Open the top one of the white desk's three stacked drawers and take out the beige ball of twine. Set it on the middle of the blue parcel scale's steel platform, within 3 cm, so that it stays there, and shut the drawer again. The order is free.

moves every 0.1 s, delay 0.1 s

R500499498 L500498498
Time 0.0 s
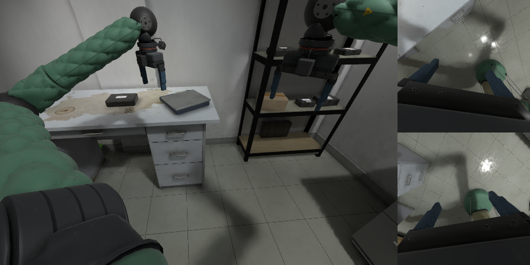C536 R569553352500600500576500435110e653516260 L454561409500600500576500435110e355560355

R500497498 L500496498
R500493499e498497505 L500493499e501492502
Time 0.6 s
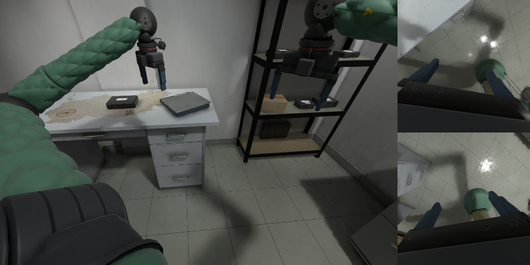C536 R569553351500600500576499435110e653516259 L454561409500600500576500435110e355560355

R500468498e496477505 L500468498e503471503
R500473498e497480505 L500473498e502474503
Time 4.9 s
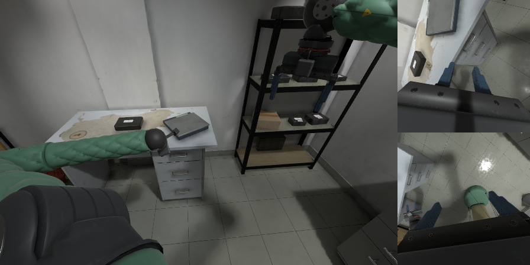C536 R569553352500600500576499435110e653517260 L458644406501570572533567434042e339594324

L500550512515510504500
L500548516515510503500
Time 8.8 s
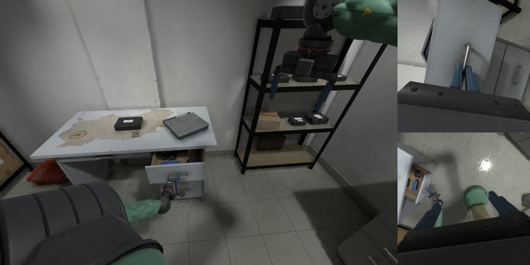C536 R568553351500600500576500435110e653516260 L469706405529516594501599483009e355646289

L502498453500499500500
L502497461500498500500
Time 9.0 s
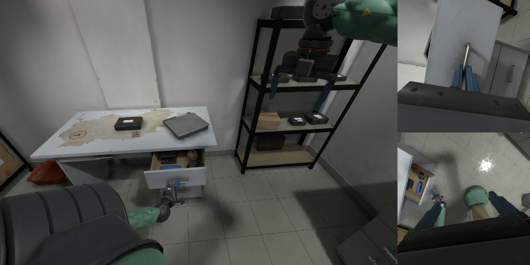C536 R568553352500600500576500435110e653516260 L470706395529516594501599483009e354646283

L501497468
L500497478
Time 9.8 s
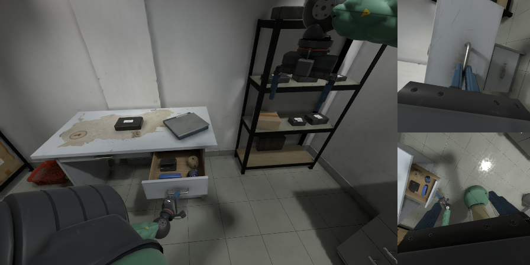C536 R568553352500600500576499435110e653517260 L471706383528516595502598483009e353647276

L500498499500500500500
hold
hold
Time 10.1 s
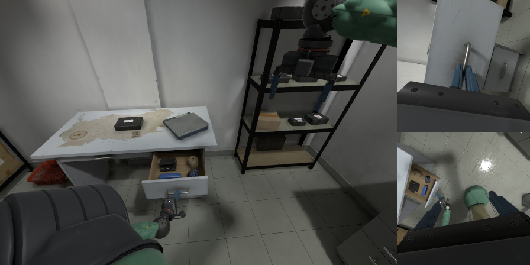C536 R568553352500600500576499435110e653517260 L471706383528517595502598482009e353647277

hold
hold
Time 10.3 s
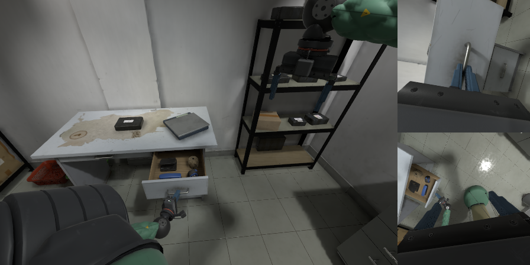C536 R569553352500600500576499435110e653517260 L471706383528517595502598482009e353647277

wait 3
L500498499500500500533
hold
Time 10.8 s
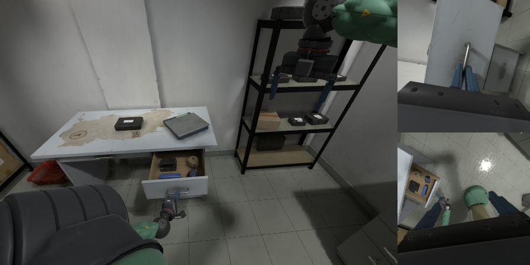C536 R569553352500600500576499435110e653517260 L471706383528517595502598482009e353647277

hold
hold
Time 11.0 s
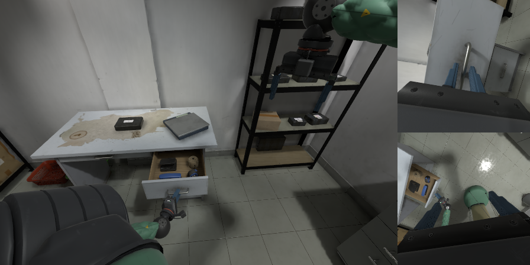C536 R569553352500600500576499435110e653517261 L471705383528517595502598482042e353647277

L500498498
L497496490501499500500
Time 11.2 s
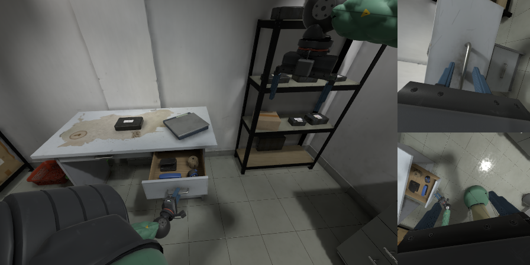C536 R569553352500600500576499435110e653517261 L471706383528517595502598482042e353647277

L493493481
L490486473498496497500
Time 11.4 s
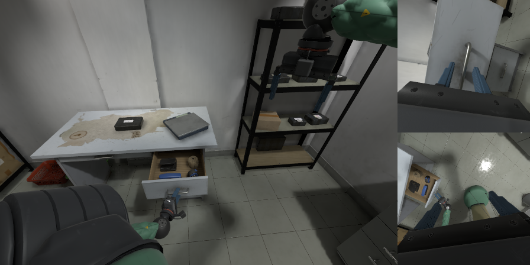C536 R568553352500600500576499435110e653517260 L470705381527516595502598483042e352646273

L489478471495493494500
L492471481491488489500e498498481
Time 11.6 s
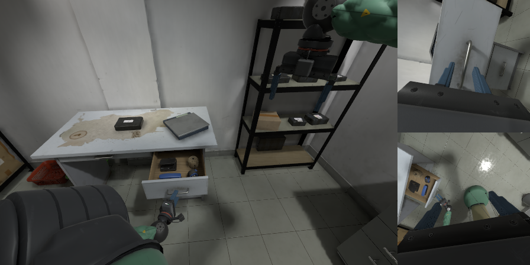C536 R568553352500600500576499435110e653517260 L468702375524518595505598480042e350644268

L495466496487483486500e506507489
L497465506486481484500e513515495
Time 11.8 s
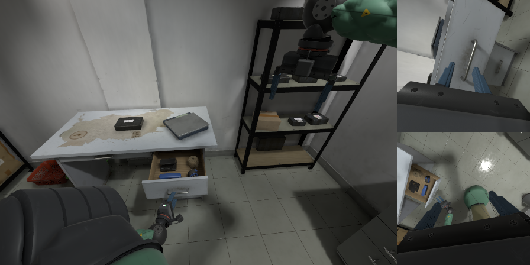C536 R569553352500600500576500435110e653517261 L467696373517523596516595474042e351645265

L497465508486481484500
L497466508485481483500
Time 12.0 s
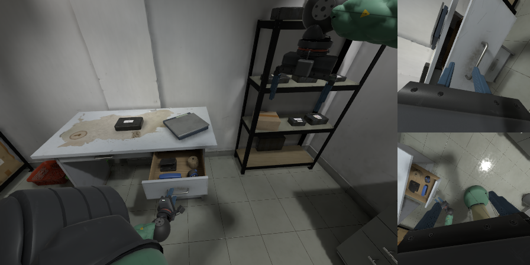C536 R568554352500600500576500435110e653517261 L466689374507532594530590467042e353648264

L498467508485481483500
L499470509486481484500e529530510
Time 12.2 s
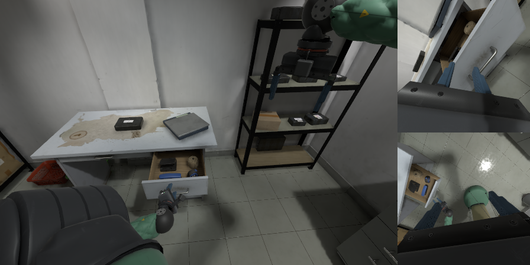C536 R568554352500600499576499435110e653517261 L465682376499542591546581463042e358653263

L499471512486480484540e535533516
L500474515485481484540e540535520
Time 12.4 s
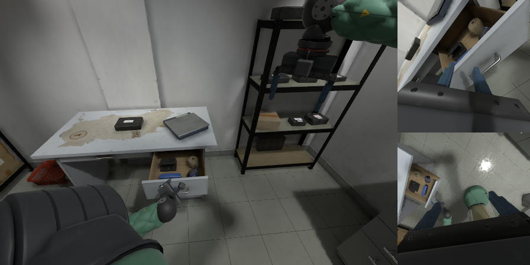C536 R568553352500600500576499435110e653517261 L465676378492552585560571462042e364659266

L500477517485481484540e546536524
L500479519486481484540e550536529
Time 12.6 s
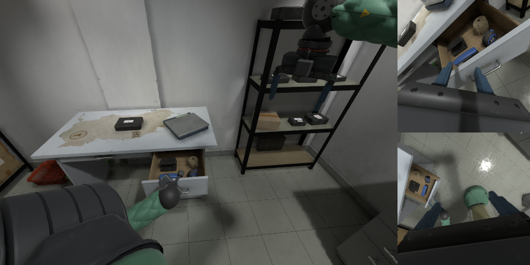C536 R568554352500600500576499435110e653517261 L465671382488562577573559464071e373667270

L501481521486481484529e555535533
L501484525485481484500e559532537
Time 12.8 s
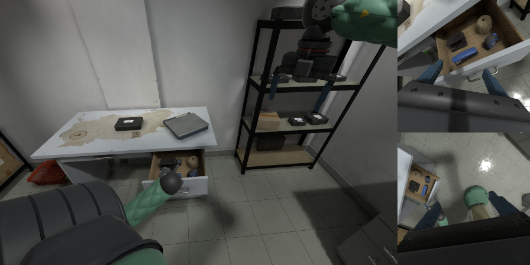C536 R568553352500600500576499435110e653517261 L465667386486572568584546470109e384674276

L502487528485481484500e562527541
L503489530485480483500e563523544
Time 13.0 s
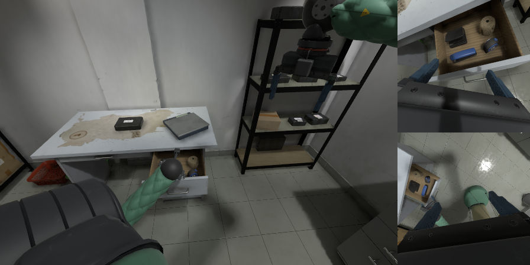C536 R568553352500600500576499435110e653517261 L465665391486580558592532477110e396679283

L503489530486481484500e563518544
L503490526488483486500e555512540
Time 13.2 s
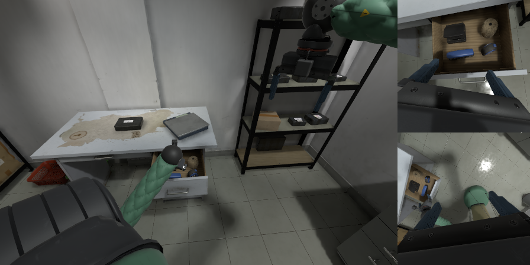C536 R568553352500600500576499435110e652517260 L466663398489588547597519488110e409683291

L503491523489485488500e529499541
L502493517492489491500e490485539
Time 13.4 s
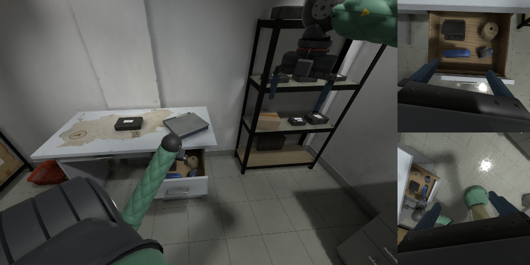C536 R568553352500600500576499435110e652516260 L466661403493592538600508498110e416684298

L500493512494493494500e468477535
L500496505497496497500e474484522
